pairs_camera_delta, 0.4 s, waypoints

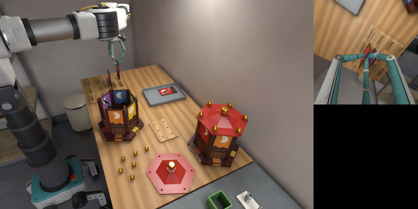R -241 -248 1106, -1 78 63, -92 24 -32, 0, tips 0 -7 199, 4 5 198, -5 5 198. Camera 674, 1 -78 -63

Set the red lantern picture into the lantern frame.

position x=+0 y=+5 z=-119 rotation rx=-0.3 ry=-1.9 rz=-0.9 grip=+12 thumb thumb_x=+0 thumb_y=+17 thumb_z=-7 index index_x=-17 index_y=-12 index_z=-9 middle middle_x=+16 middle_y=-11 middle_z=-8
